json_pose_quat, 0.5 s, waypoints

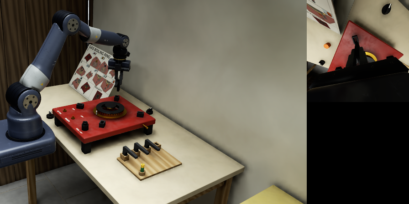R 587 70 201, 0 -1 -100, 72 -70 1, 12. Base. Camera -394 -1350 870, 60 69 -41, 78 -62 9
{"arm": {"position": [0.587, 0.070, 0.201], "rotation": [0.003, 0.921, 0.390, 0.000], "gripper": 0.012}, "base": [0.000, 0.000, 0.000]}

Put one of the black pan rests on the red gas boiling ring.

{"arm": {"position": [0.588, 0.081, 0.172], "rotation": [0.002, 0.923, 0.386, 0.001], "gripper": 0.000}}
